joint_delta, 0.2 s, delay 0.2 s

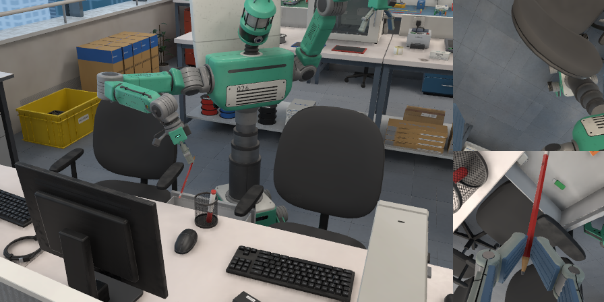R joints 132 80 51 110 -71 -69 127, 462 -444 421, 23 34 -91, -96 23 -15, 7. L joints 156 1 1 44 -1 -113 0, 497 290 837, 0 0 -100, 0 -100 0, 116. Torso joints 213. Base. Camera 1893 -913 1171, -83 36 -43, 39 92 1

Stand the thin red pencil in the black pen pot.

R479425537281731475335494 B500500500
